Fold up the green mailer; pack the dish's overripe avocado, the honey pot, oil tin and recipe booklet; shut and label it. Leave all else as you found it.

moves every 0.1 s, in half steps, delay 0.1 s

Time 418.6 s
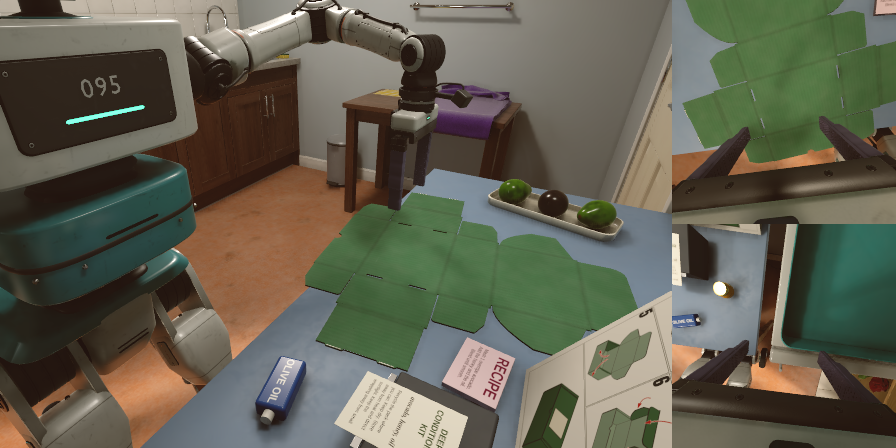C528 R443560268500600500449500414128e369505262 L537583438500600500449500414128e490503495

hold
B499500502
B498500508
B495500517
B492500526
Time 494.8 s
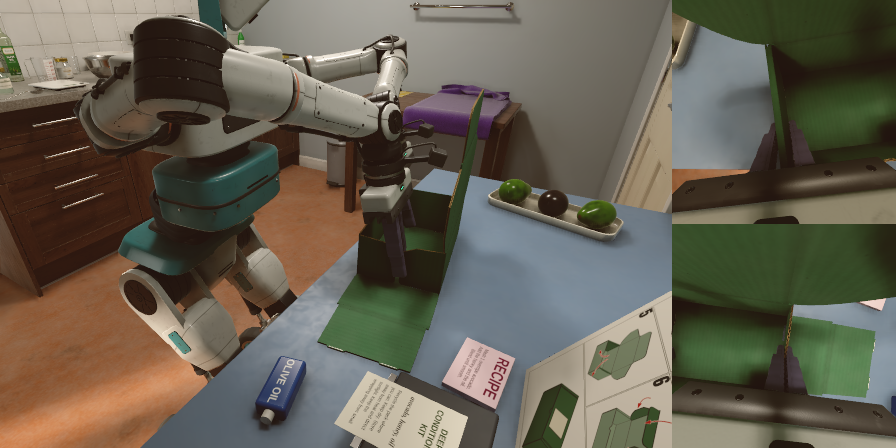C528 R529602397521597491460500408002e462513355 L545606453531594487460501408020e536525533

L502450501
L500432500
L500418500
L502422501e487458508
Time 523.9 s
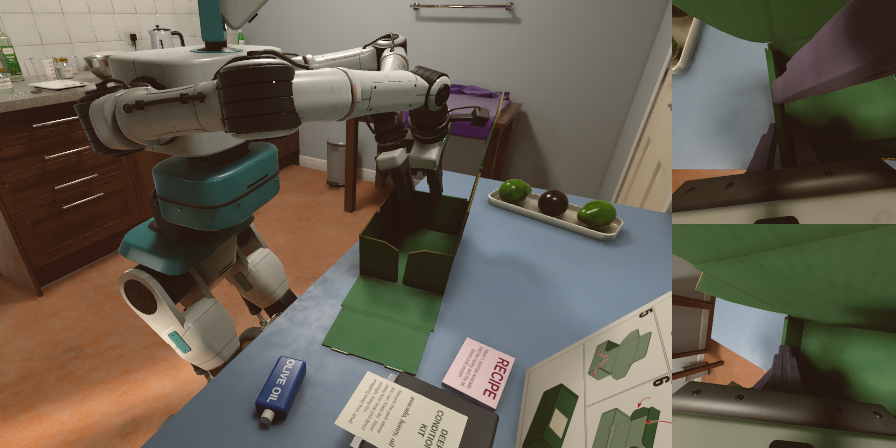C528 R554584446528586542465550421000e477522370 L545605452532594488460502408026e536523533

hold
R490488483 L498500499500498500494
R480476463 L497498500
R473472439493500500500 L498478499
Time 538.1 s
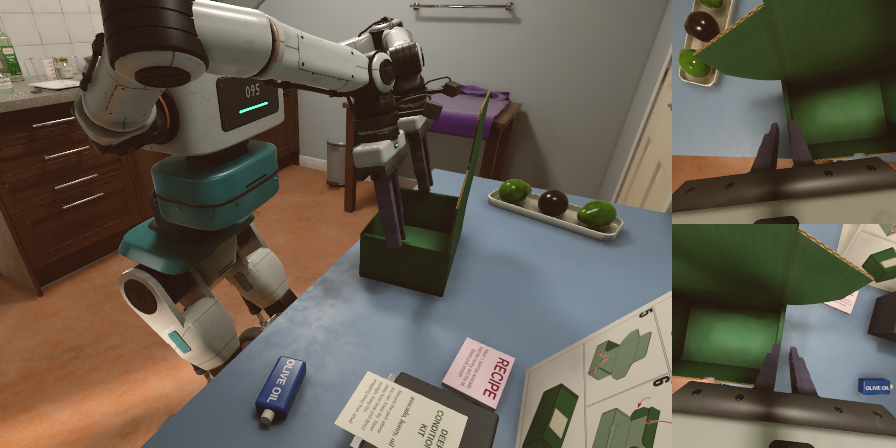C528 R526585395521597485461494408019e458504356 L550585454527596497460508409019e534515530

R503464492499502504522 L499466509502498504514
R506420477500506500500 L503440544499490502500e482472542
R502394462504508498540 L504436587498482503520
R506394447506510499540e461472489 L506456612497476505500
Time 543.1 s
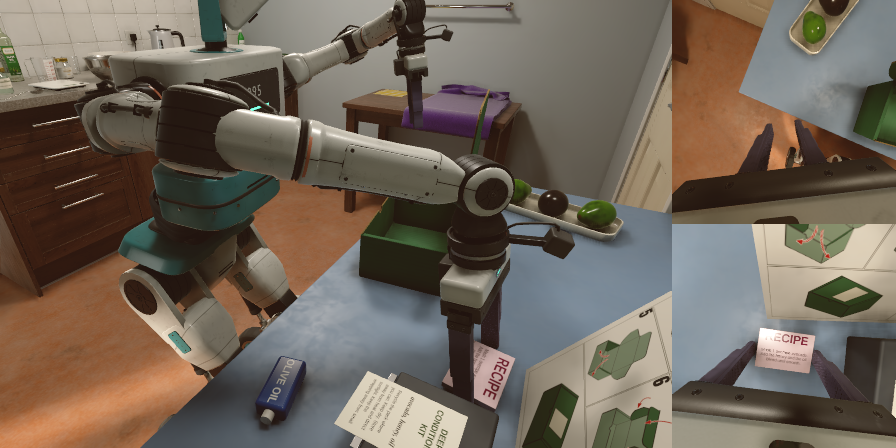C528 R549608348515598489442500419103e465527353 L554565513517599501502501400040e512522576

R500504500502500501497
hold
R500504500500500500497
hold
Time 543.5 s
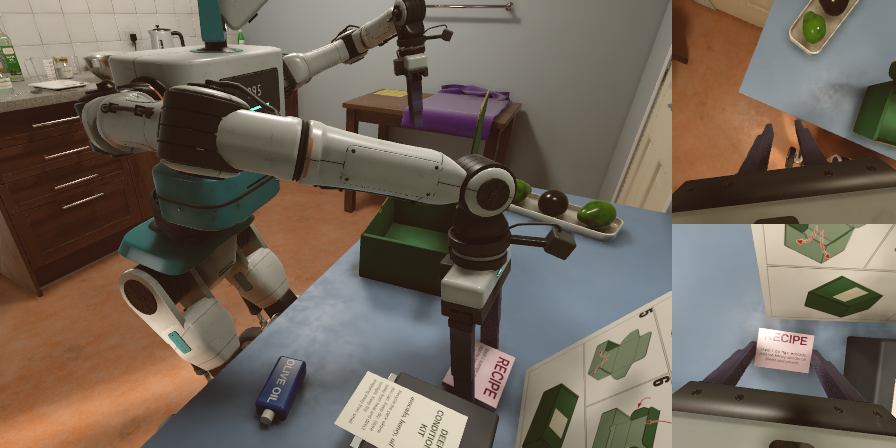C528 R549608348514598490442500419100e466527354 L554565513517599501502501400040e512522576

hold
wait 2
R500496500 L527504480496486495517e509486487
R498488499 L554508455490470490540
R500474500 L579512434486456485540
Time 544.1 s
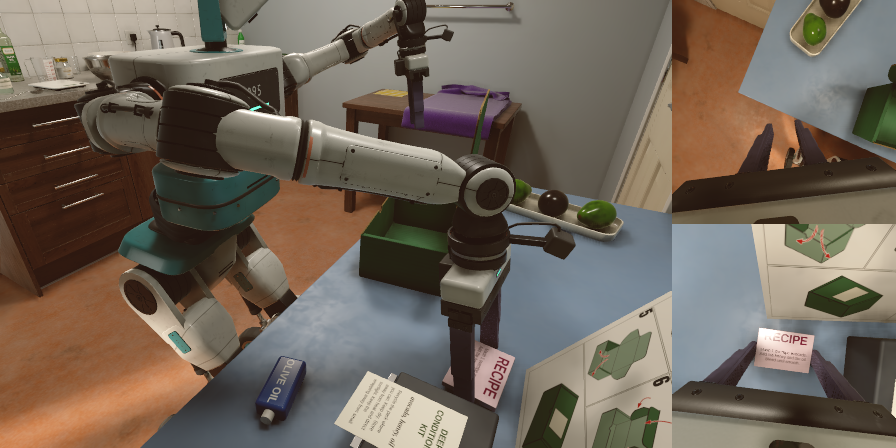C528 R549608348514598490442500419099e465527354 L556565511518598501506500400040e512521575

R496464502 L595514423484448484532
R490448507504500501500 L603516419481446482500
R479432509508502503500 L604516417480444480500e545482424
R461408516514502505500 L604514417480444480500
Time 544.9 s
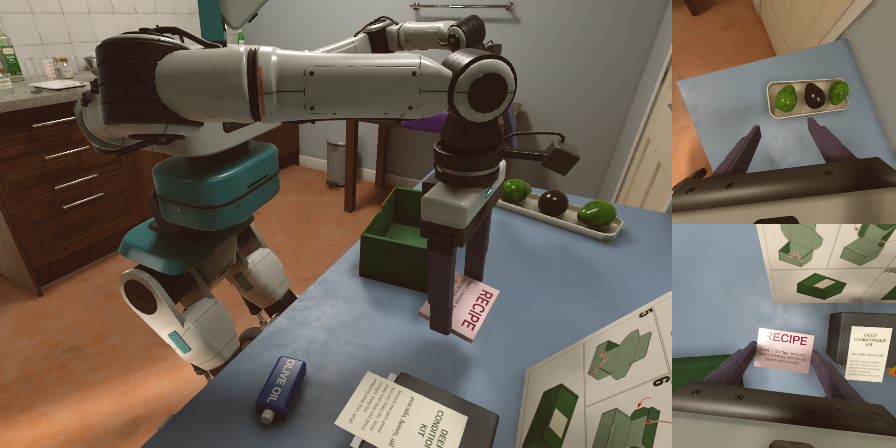C528 R537579353510599504440510420099e455514349 L597571478542591501570468436086e531515542

R436394535514496508500 L598536435483454483500
R447426550486484499500 L574544462489472487500
R464464568461474492500 L548544488496490492500
R493502591464476492500 L525528503498498496500
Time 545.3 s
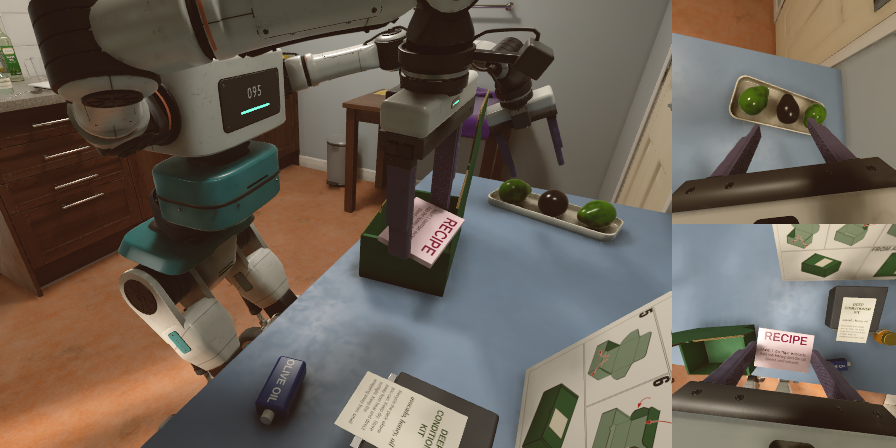C528 R524557361507599510444512418099e446506347 L617579465549587507583456465086e536521519

R523530608482482494500e539478535 L509512501
R540548612494486498500e557490544
R547554613500490497500e567502548
R553558607501494496500e571512551
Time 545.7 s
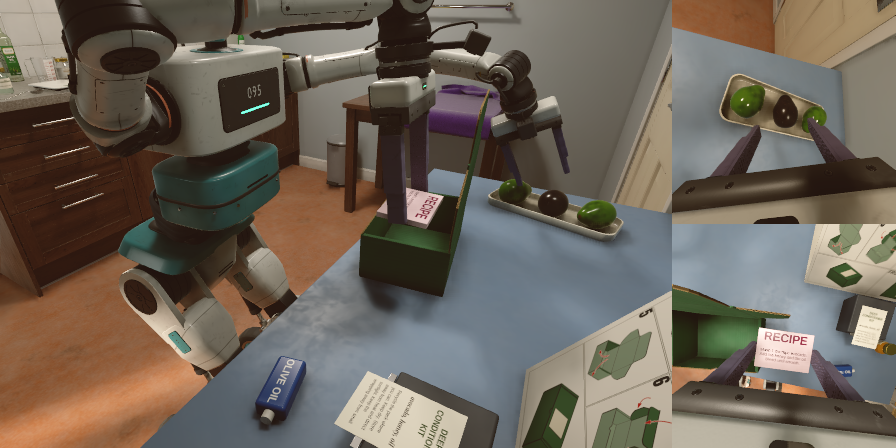C528 R527562383512599493457499410099e452500354 L620582465551586507582454467086e537523517

R556562600501496496500e572518557
R557570595501496496500e570524560
R553580585
R536600556501498496500
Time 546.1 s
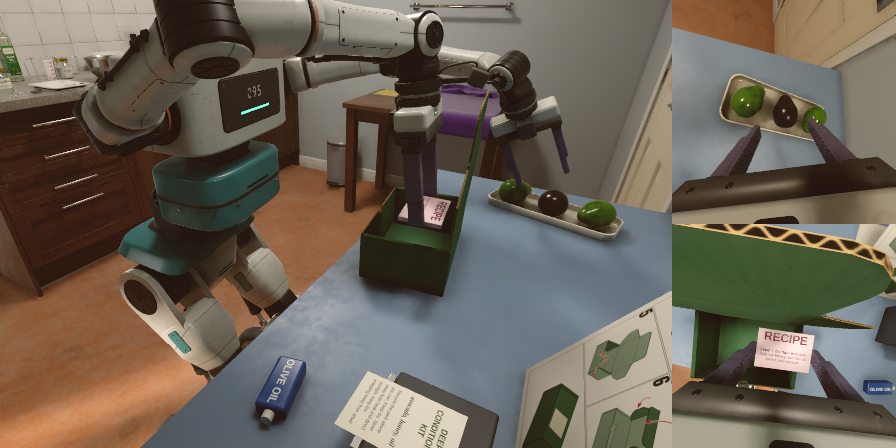C528 R539576405515599493460499408099e468504367 L620582465551586507582454466086e537523518

R520616524
R506608505501500498500
R500586500
R500556500
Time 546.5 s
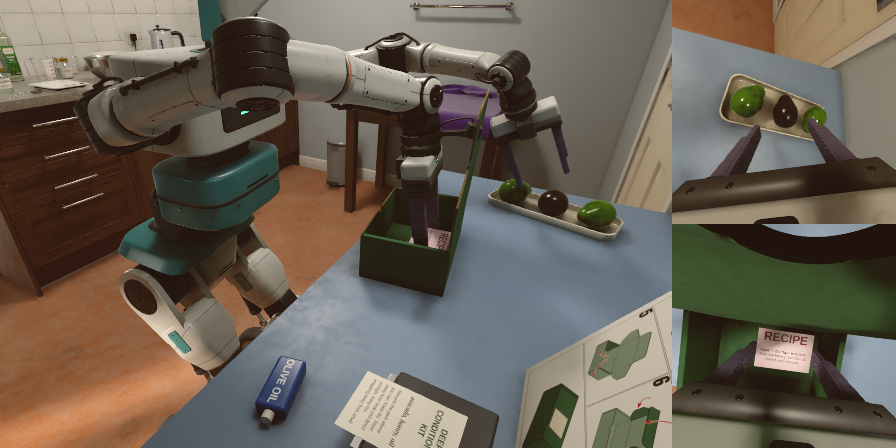C528 R544598413516598493461500408099e476514372 L620582465551586507582454466086e537523518

R500532500e503508502
R501518498
R500512500
R500508500
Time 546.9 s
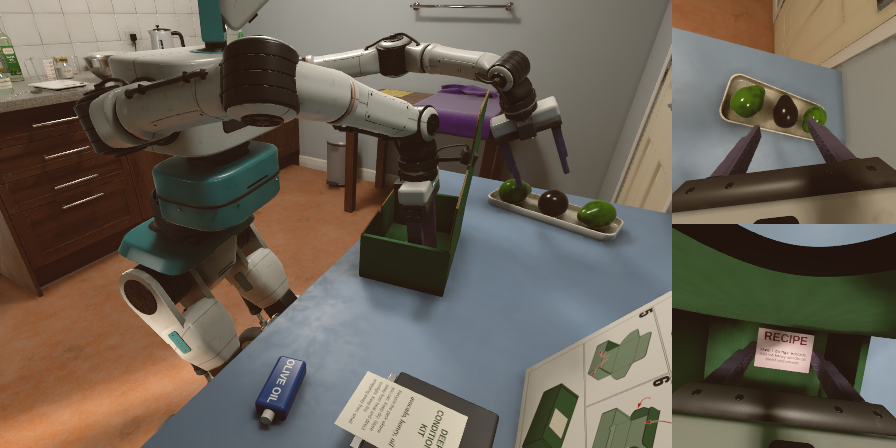C528 R544607413516598493461500408099e478518372 L620582465551586507582454466086e537523518

R500506500500500500512
hold
hold
hold
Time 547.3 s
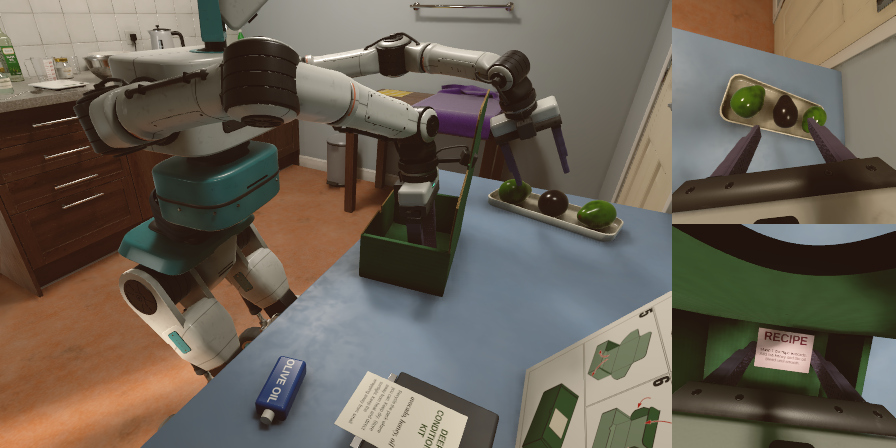C528 R544607414517598493461500408109e478518373 L620582465551586507582454466086e537523518

hold
hold
R498474496 L511514498506500502497
R498440496 L521530498510502503496
R501404498 L526542499512502501500
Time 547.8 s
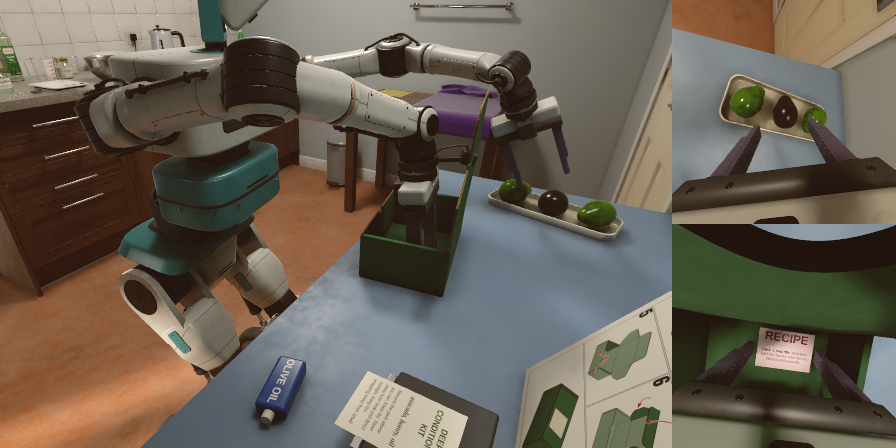C528 R544606413516598493461500408112e477517372 L621583465550586508582455466086e537524516

R496388495500502500497 L528542503508502499500
R477398474502516501500 L529544504503502500497
R454424447502532501500 L528542505
R434456423503544502500e437462447 L519532504
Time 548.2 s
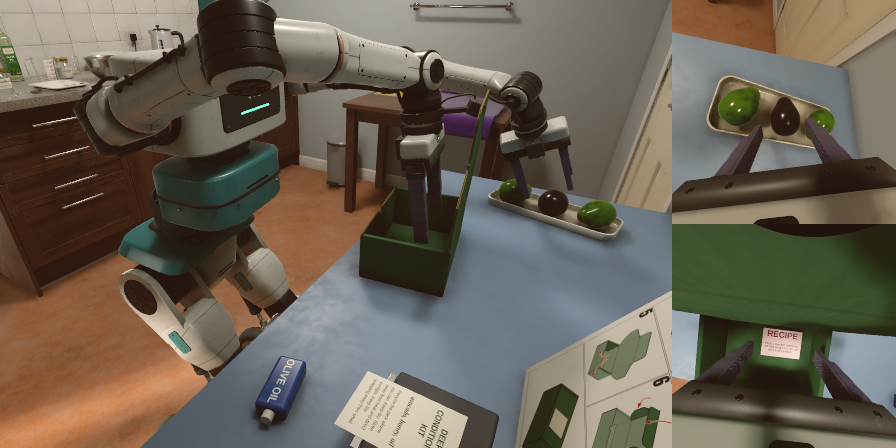C528 R542584411516598493456500410112e472507370 L627593466550586513582458462079e537531506

R424482411503550502500e428472439 L512518501501500498497
R418498404503554502497e425486436
R418508402502556504500e424498438 L500502500500500500497
R418516404504556505497e423506442
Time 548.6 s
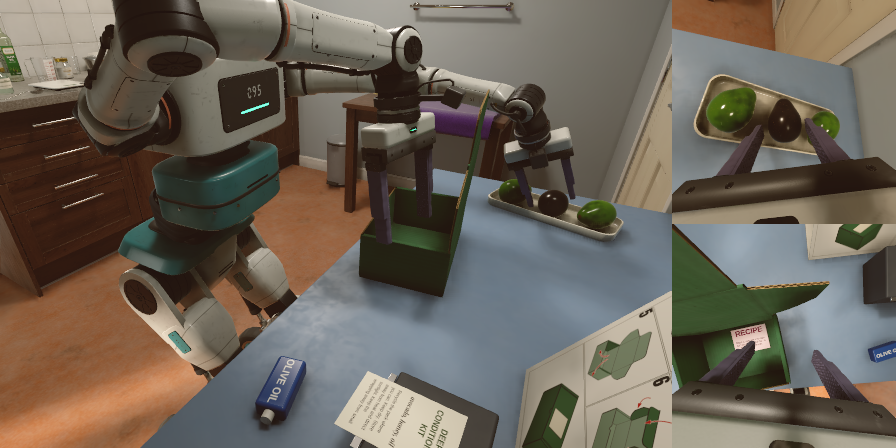C528 R526578392513599490427502431106e456501357 L630597466550586513582458462076e536534502

R420522406503554502500e421512446 L502500501500500500497
R419526407503554502497e420520450
R420528408502554504500e418522456 L498500499500500500497
R422534410502552504497
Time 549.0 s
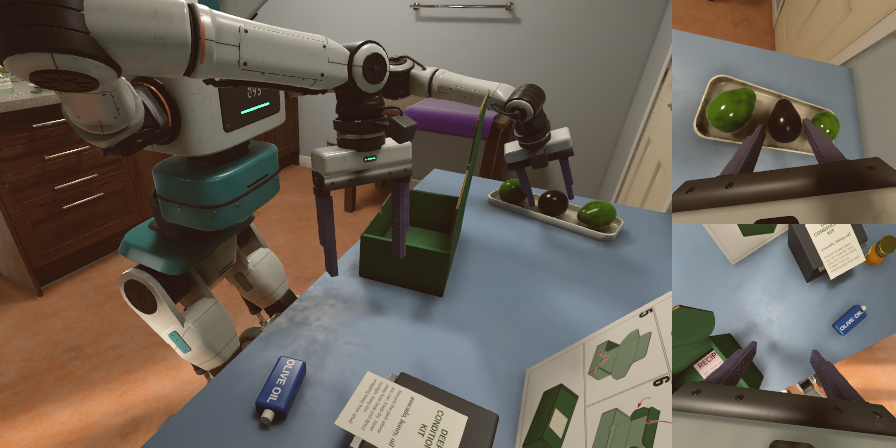C528 R509582372507599489406503467100e438504345 L630597466550586513582458462070e536534502

R423540412502550504500e422554458 L502500501500500500497
R424546414503550502497e424568462
R429550417503548502500e425568471 L498502499500500500497
R443540435500538503497 L500500500
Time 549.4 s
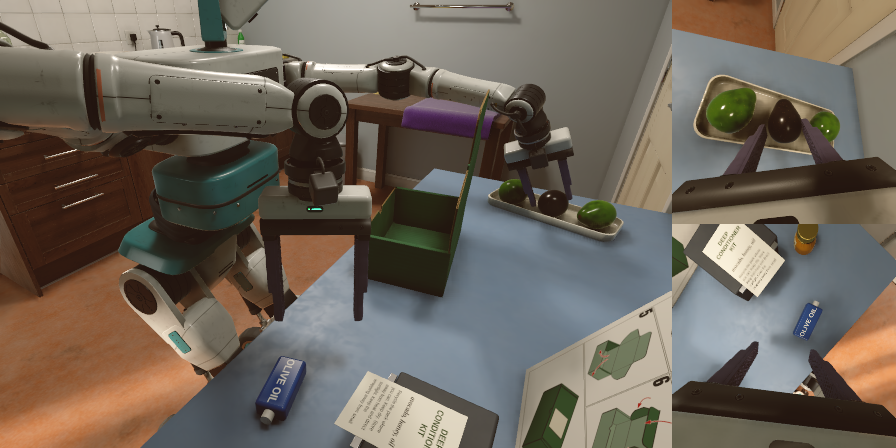C528 R492591353501600490400501505094e420515336 L630597466550586513582458462064e536534502

R461526455499526502500 L500502503500500500497
R482514477499514502497 L500502500
R493504493
R500500500500500500497
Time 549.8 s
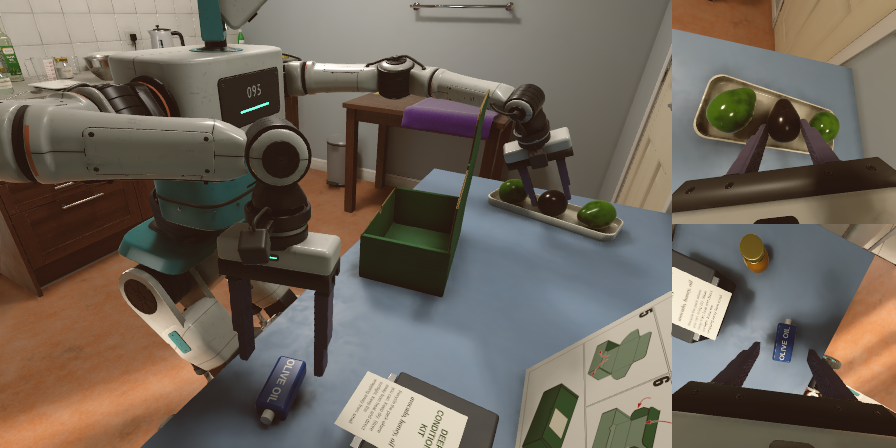C528 R483597342498600491404500527088e411523333 L630597466550586512582458462059e536534503

L500502500500500500497
R502500501500498500497 L500500500500500500496
hold
R500500500500500500497
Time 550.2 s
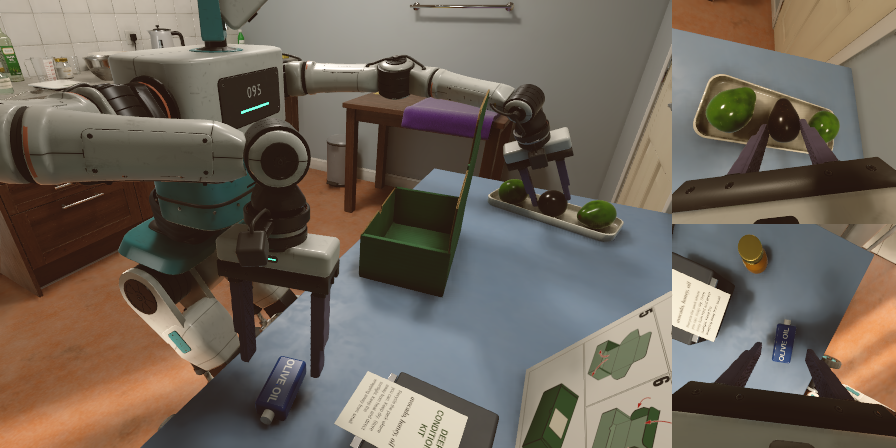C528 R483598342498600491404500527082e411523333 L630597466550586512582457462057e536534503

hold
R500498500500500500497
hold
R500500500500500500497
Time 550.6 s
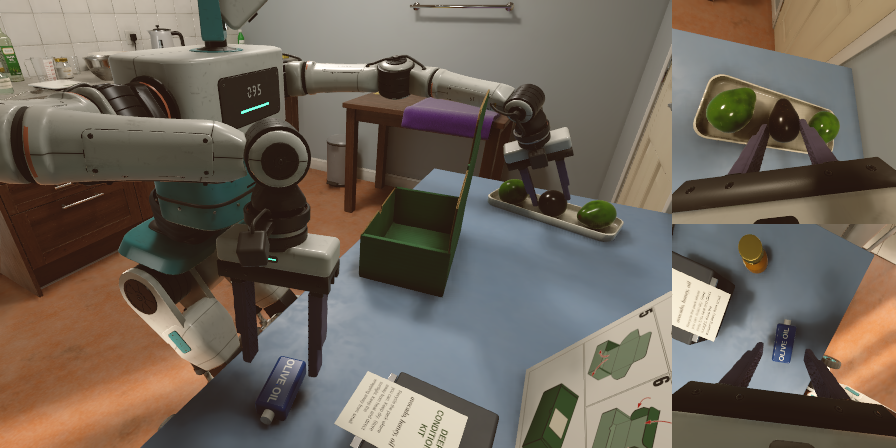C528 R483597342498600491404500526076e411523333 L630597466550586512582458462056e536534503

hold
R500500500500500500497
hold
R500500500500500500497
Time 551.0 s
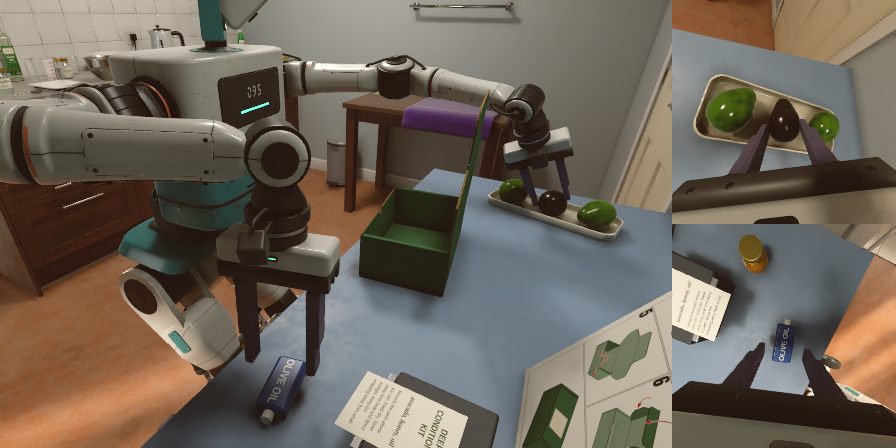C528 R483597342498600491404500526070e411523333 L630597466550586512582458462056e536534503

hold
R500500500500500500497 L500502500500500500518
hold
hold
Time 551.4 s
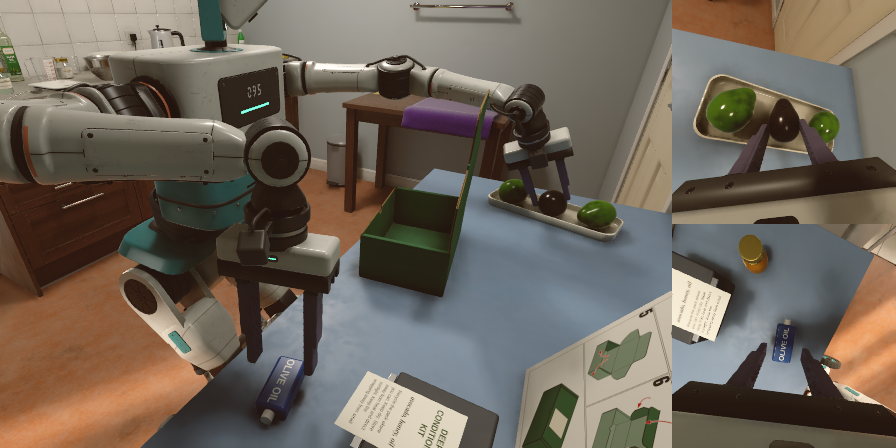C528 R483597342498600491404500526064e411523333 L630597466550586512582457462056e536534503

hold
hold
hold
hold
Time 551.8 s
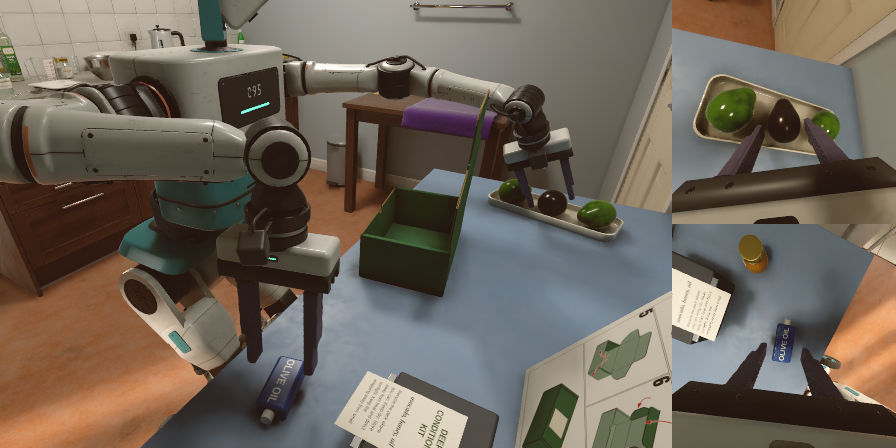C528 R483597342498600491404500526064e411523333 L630598466550586512582458462074e536534503

L503504500
L506510502
L508514503
L510514503
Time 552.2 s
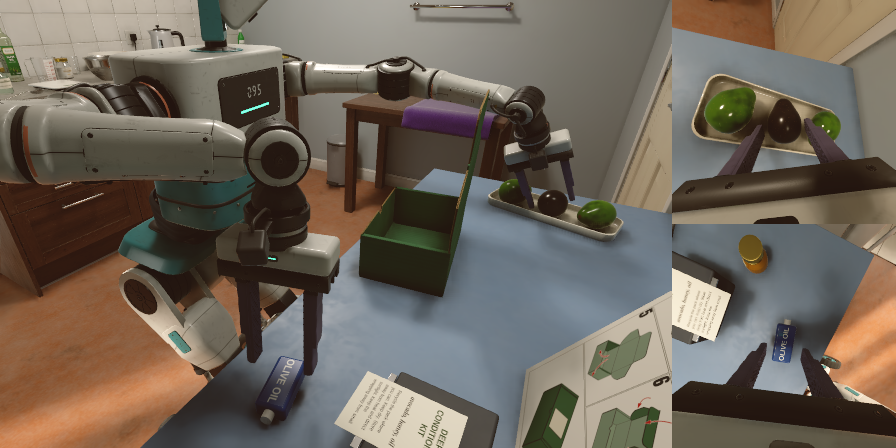C528 R483597342498600491404500526064e411523333 L630599466550586512582458462074e536535502

L506510502
hold
hold
hold
